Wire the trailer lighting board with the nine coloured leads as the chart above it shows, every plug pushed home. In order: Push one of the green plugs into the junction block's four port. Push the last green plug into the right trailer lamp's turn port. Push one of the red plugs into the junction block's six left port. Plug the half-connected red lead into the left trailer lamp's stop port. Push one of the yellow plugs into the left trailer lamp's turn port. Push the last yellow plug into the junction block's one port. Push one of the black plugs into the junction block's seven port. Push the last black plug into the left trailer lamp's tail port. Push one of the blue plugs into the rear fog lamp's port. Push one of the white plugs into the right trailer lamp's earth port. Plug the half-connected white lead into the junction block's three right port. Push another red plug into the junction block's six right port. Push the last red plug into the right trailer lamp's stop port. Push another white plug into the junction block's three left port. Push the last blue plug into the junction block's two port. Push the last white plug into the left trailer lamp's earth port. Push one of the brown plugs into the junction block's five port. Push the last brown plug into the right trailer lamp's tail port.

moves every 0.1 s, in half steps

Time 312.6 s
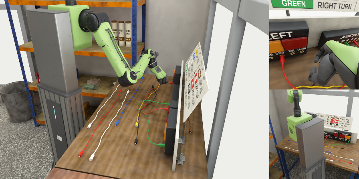C526 R547652593514592536563519424007t518531607i518562608m507543574r490540566e490618530

B501500523
B503500540
R500500504 B504500554
B504500564
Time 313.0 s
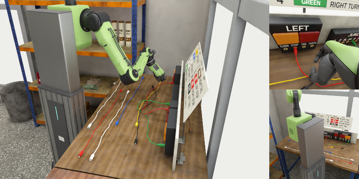C526 R543652608511592537570520431007t518531607i518562608m507543574r490540566e493618540

B504500570
R499498502 B504500571
B504500568
B504500560
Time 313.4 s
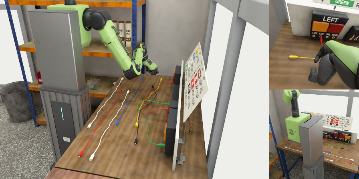C526 R531652637503592538582520447007t518531607i518562608m507543574r490540566e495618560

R499500498 B504500549
B503500535
R500500497 B501500518
hold
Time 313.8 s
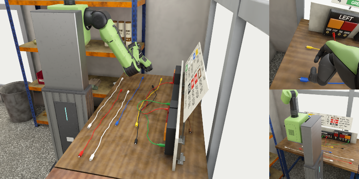C526 R522652651499592538588519456007t518531607i518562608m507543574r490540566e495618571

R500500497
hold
hold
hold
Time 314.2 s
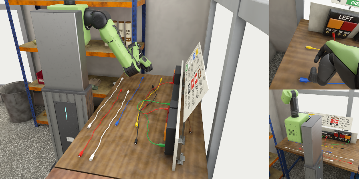C526 R523652651499592538588520456007t518531607i518562608m507543574r490540566e495618571

hold
R502500499
R510504498498492497500
R521508495495484493500
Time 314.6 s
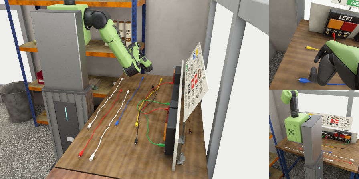C526 R524653650499593538589518458007t518531607i518562608m507543574r490540566e496617570

R544514489492480489500
R566522483487478485500
R580528478486478483500
R584530473486480483500
